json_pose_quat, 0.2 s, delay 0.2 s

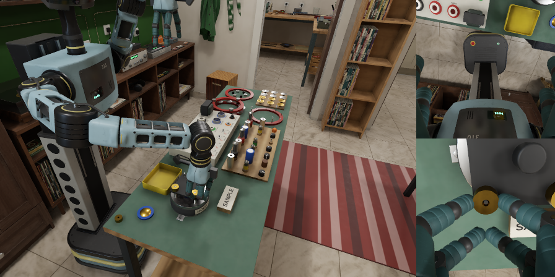R 590 -284 103, 0 0 -100, 22 97 0, 19, tips 18 -17 131, 19 18 131, -19 7 128, -19 -8 128. L 412 0 510, 0 0 -100, 0 -100 0, 112, tips 19 66 131, 19 -66 131, -19 -66 131, -19 66 131. Base. Camera 702 -811 680, -14 82 -56, 98 19 3
{"right": {"position": [0.590, -0.284, 0.103], "rotation": [0.001, -0.112, -0.994, -0.001], "gripper": 0.019, "thumb": [0.018, -0.017, 0.131], "index": [0.019, 0.018, 0.131], "middle": [-0.019, 0.007, 0.128], "ring": [-0.019, -0.008, 0.128]}, "left": {"position": [0.412, 0.000, 0.510], "rotation": [0.001, -1.000, 0.000, 0.000], "gripper": 0.112, "thumb": [0.019, 0.066, 0.131], "index": [0.019, -0.066, 0.131], "middle": [-0.019, -0.066, 0.131], "ring": [-0.019, 0.066, 0.131]}, "base": [0.000, 0.000, 0.000]}

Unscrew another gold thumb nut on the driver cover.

{"right": {"position": [0.583, -0.264, 0.103], "rotation": [0.001, 0.439, -0.899, 0.001], "gripper": 0.016, "thumb": [0.018, -0.017, 0.130], "middle": [-0.019, 0.008, 0.128]}}
